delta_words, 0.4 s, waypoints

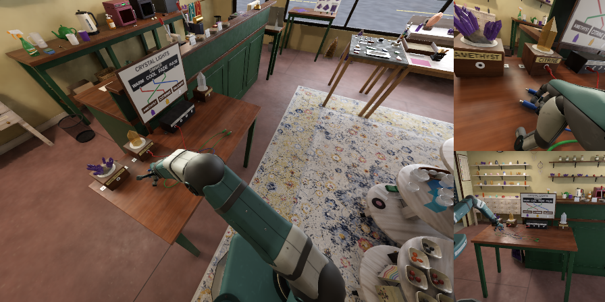R -387 751 408, -35 91 -22, -35 9 93, 36, tips 15 11 114, 16 82 113, 7 43 74. Base. Camera 1577, 0 78 62, 100 0 0

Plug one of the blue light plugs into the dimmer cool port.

R down 7 near 5 tipaway 0 close 9t501506493i501493494m500501499 B500500500
